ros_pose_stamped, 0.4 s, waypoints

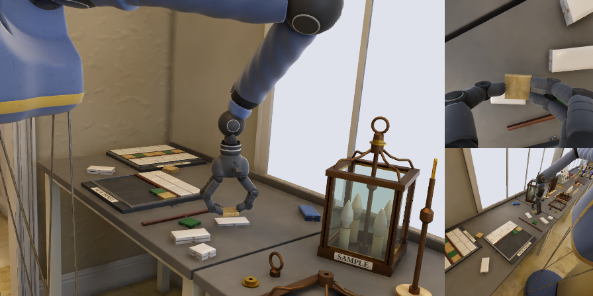R 424 -493 61, 2 -2 -100, -71 70 -3, 42, tips 0 -35 159, 15 29 160, -15 29 160. Base. Camera -726 -1179 553, 83 52 -22, 54 -84 6
pose: {position: {x: 0.4239, y: -0.4933, z: 0.0606}, orientation: {x: -0.385, y: 0.923, z: -0.014, w: 0.007}}
gripper: {position: 0.0418}
thumb: {thumb_x: 0.0000, thumb_y: -0.0350, thumb_z: 0.1585}
index: {index_x: 0.0152, index_y: 0.0292, index_z: 0.1602}
middle: {middle_x: -0.0152, middle_y: 0.0294, middle_z: 0.1600}
base: {forward: 0.0000, left: 0.0000, turn_left: 0.000}

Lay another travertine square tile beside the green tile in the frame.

pose: {position: {x: 0.4628, y: -0.3520, z: 0.0643}, orientation: {x: -0.454, y: 0.891, z: -0.029, w: 0.017}}
gripper: {position: 0.0273}
thumb: {thumb_x: 0.0000, thumb_y: -0.0285, thumb_z: 0.1563}
index: {index_x: 0.0152, index_y: 0.0239, index_z: 0.1585}
middle: {middle_x: -0.0152, middle_y: 0.0240, middle_z: 0.1579}
